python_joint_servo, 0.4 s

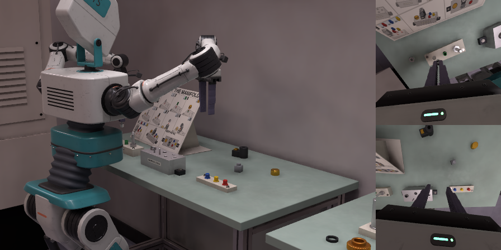R joints 143 55 -123 105 -60 96 -119, 401 -293 1065, 0 0 -100, -30 -95 0, 52. L joints 124 48 -111 121 111 -83 45, 369 188 966, 0 0 -100, -39 -92 0, 7. Torso joints 311. Base. Camera -1121 -1632 1462, 71 67 -22, 69 -73 0
right.servo_j([2.499, 0.960, -2.139, 1.840, -1.040, 1.671, -2.074])
right.gripper.move(0.052)
left.servo_j([2.162, 0.830, -1.940, 2.114, 1.943, -1.447, 0.791])
left.gripper.move(0.007)
torso.move(0.311)
base.move(0.000, 0.000, 0.000)

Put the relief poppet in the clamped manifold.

left.servo_j([2.174, 0.552, -1.861, 2.054, 2.044, -1.389, 0.985])
left.gripper.move(0.000)
